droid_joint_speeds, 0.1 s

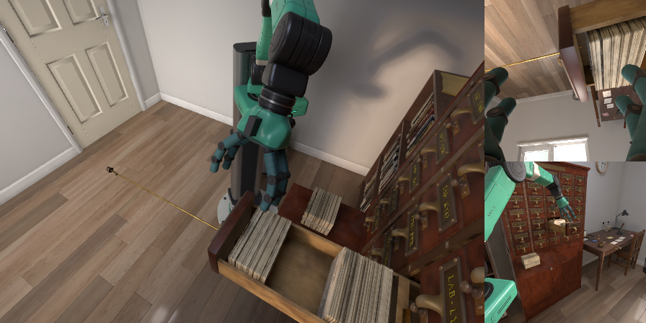R joints 18 33 66 -19 60 -41, 648 -262 1283, 26 -38 -88, 86 51 3, 116, tips 19 -66 147, 18 66 147, -18 65 147, -18 -66 147. Torso joints 920. Camera 913 -352 1637, -66 21 -73, 27 96 3

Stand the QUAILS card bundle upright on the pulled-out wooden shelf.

[-0.34, -0.09, 0.31, -0.40, -0.54, 0.12, 0.08, 0.000, 0.000, 0.000, 0.000, 0.000, 0.000, 0.000, 0.000, 0.000, 0.000, 0.000, 0.000, 0.000]
